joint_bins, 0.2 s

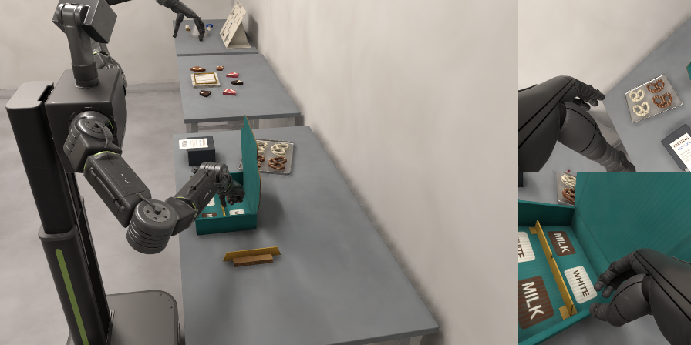R joints 60 60 -79 124 59 -48 34, 431 -120 118, -12 15 -98, 80 61 -1, 14, tips 12 26 104, 20 53 105, 5 53 105, -8 34 56, -18 33 50. L joints 36 133 -9 112 129 -68 11, 347 396 510, 0 0 -100, -100 0 0, 81, tips 13 10 103, 18 -89 104, 3 -90 105, -11 -90 102, -24 -88 86. Torso joints 800. Base. Camera 322 -1228 945, 16 83 -54, 99 -17 3

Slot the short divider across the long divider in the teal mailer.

131 141 125 116 153 140 50 45 128 128 128 128 128 128 128 128 128 128 128 128 128 128 128 128 128 128 128 128 128 128 255 128 128 128 128 128 128 128 128 128 128 128 128 128 128 128 128 128 128 128
